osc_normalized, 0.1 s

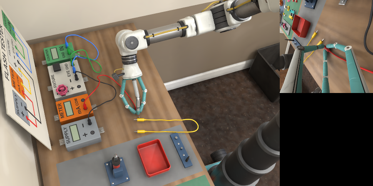R 375 -318 10, 3 64 -76, -3 -76 -64, 11, tips 0 -15 198, 10 1 198, -11 1 197. Base. Camera 578 194 981, -21 -51 -84, -95 31 5

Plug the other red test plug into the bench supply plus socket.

[-0.001, 0.003, 0.023, 0.000, 0.000, 0.000, 1.00, 0.000, 0.000, 0.000, -0.011, -0.010, -0.004, -0.003, -0.007, 0.000, -0.002, -0.001, 0.000]
